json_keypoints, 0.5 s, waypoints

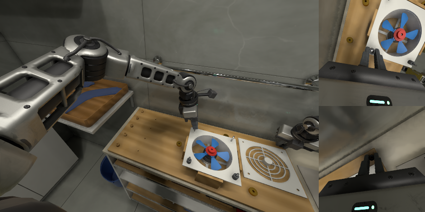R 613 -386 833, 32 -10 -94, -31 -95 0, 14. L 509 8 925, 4 -34 -94, -99 -12 0, 14. Base. Camera 120 30 1322, 73 27 -63, 35 -94 0
{"right": {"points": [573.9, -373.1, 945.5, 618.2, -369.2, 832.7, 607.6, -402.0, 832.7]}, "left": {"points": [504.3, 48.8, 1037.7, 492.2, 6.0, 924.9, 526.5, 10.2, 924.9]}, "base": [0.0, 0.0, 0.000]}

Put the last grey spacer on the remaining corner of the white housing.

{"right": {"points": [573.8, -373.2, 945.6, 617.9, -370.3, 832.9, 608.0, -401.0, 832.9]}, "left": {"points": [504.2, 49.5, 1011.3, 484.7, 6.0, 898.4, 533.7, 12.0, 898.5]}, "base": [-0.4, 0.0, 0.000]}
